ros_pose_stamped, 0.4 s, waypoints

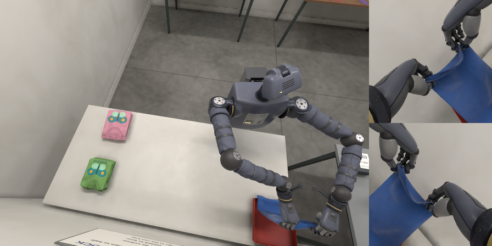R 661 105 293, 47 1 -88, 86 20 46, 0, tips 15 44 123, 21 57 125, 4 57 125, -13 53 122, -27 55 110. L 685 241 292, 44 -18 -88, -74 48 -46, 0, tips 16 -43 122, 21 -57 125, 4 -58 124, -12 -55 122, -28 -56 109. Base. Camera 559 -423 1298, -42 1 -91, 0 100 1
right_pose: {position: {x: 0.6608, y: 0.1045, z: 0.2933}, orientation: {x: 0.613, y: 0.752, z: 0.155, w: 0.186}}
right_gripper: {position: 0.0000}
right_thumb: {thumb_x: 0.0155, thumb_y: 0.0439, thumb_z: 0.1228}
right_index: {index_x: 0.0211, index_y: 0.0575, index_z: 0.1252}
right_middle: {middle_x: 0.0044, middle_y: 0.0569, middle_z: 0.1246}
right_ring: {ring_x: -0.0126, ring_y: 0.0530, ring_z: 0.1219}
right_little: {little_x: -0.0273, little_y: 0.0549, little_z: 0.1096}
left_pose: {position: {x: 0.6850, y: 0.2411, z: 0.2922}, orientation: {x: -0.472, y: 0.848, z: -0.188, w: 0.152}}
left_gripper: {position: 0.0000}
left_thumb: {thumb_x: 0.0157, thumb_y: -0.0432, thumb_z: 0.1218}
left_index: {index_x: 0.0208, index_y: -0.0574, index_z: 0.1246}
left_middle: {middle_x: 0.0041, middle_y: -0.0583, middle_z: 0.1242}
left_ring: {ring_x: -0.0124, ring_y: -0.0546, ring_z: 0.1217}
left_little: {little_x: -0.0280, little_y: -0.0560, little_z: 0.1094}
base: {forward: 0.0000, left: 0.0000, turn_left: 0.000}

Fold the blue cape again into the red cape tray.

right_pose: {position: {x: 0.6557, y: 0.1048, z: 0.2685}, orientation: {x: 0.613, y: 0.751, z: 0.159, w: 0.187}}
right_thumb: {thumb_x: 0.0166, thumb_y: 0.0522, thumb_z: 0.1194}
right_index: {index_x: 0.0205, index_y: 0.0496, index_z: 0.1223}
right_middle: {middle_x: 0.0041, middle_y: 0.0552, middle_z: 0.1237}
right_ring: {ring_x: -0.0126, ring_y: 0.0537, ring_z: 0.1219}
right_little: {little_x: -0.0272, little_y: 0.0553, little_z: 0.1096}
left_pose: {position: {x: 0.6795, y: 0.2418, z: 0.2678}, orientation: {x: -0.471, y: 0.848, z: -0.187, w: 0.156}}
left_thumb: {thumb_x: 0.0162, thumb_y: -0.0484, thumb_z: 0.1199}
left_index: {index_x: 0.0205, index_y: -0.0516, index_z: 0.1226}
left_middle: {middle_x: 0.0041, middle_y: -0.0576, middle_z: 0.1242}
left_ring: {ring_x: -0.0124, ring_y: -0.0554, ring_z: 0.1218}
base: {forward: -0.0002, left: 0.0000, turn_left: 0.000}
